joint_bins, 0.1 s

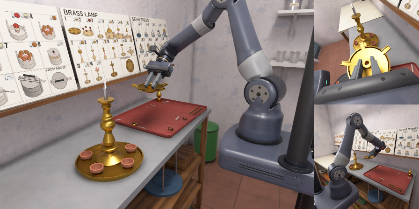R joints 13 32 89 51 80 57, 493 77 219, 0 78 -62, 100 1 1, 24. Torso joints 479. Base. Camera 1 829 427, 49 -81 -31, -85 -52 0

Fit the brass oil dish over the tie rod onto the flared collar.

117 123 126 128 130 137 3 128 128 128 128
